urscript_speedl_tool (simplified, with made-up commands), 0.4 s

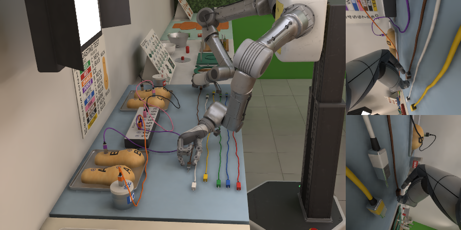R 116 780 2108, 10 56 82, -99 0 12, 12, tips 15 31 134, 17 71 136, 7 47 80, -11 43 71. L 21 780 1305, -9 58 -81, 99 -1 -12, 12, tips 15 -30 134, 16 -71 135, 7 -47 80, -11 -44 71. Base. Camera 801, -2 41 91, 100 5 0

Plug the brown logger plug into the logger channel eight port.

right: speedl(in_tool([0.014, 0.000, 0.010, 0.01, -0.01, 0.00]), a=5)
right: rq_move(225)
right: set_thumb([0.000, 0.000, 0.000])
right: set_index([0.000, 0.000, 0.000])
right: set_middle([0.000, 0.000, 0.000])
right: set_ring([0.000, 0.000, 0.000])
left: speedl(in_tool([0.014, 0.001, 0.009, 0.00, 0.00, 0.00]), a=5)
left: rq_move(225)
left: set_thumb([0.000, 0.000, 0.000])
left: set_index([0.000, 0.000, 0.000])
left: set_middle([0.000, 0.000, 0.000])
left: set_ring([0.000, 0.000, 0.000])
set_base([0.000, 0.000, 0.000])
